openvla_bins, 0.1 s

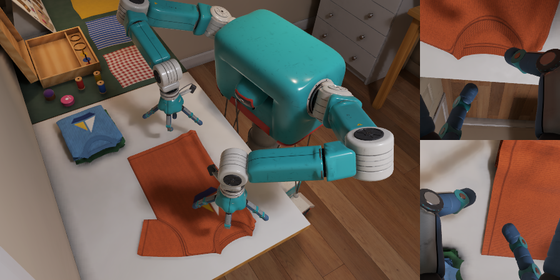R -128 -61 1226, -1 65 76, -15 75 -64, 41, tips 0 -27 123, 96 0 109, 0 28 123, -96 0 109. L 54 201 976, 0 65 76, 19 -75 64, 42, tips 0 28 123, 96 0 108, 0 -28 123, -96 0 109. Base. Camera 982, 0 -65 -76

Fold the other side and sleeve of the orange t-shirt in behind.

127 128 130 128 119 117 62 128 128 128 128 128 128 128 128 128 128 128 128 127 129 128 128 120 118 82 128 128 128 128 128 128 128 128 128 128 128 128 128 128 128
